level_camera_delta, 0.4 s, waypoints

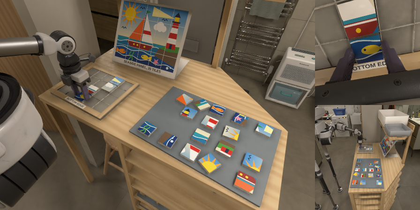R -311 514 595, 0 100 0, 85 0 -53, 47. Base. Camera 539, 0 69 72, 100 1 0

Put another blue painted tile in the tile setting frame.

R500501500500500500515
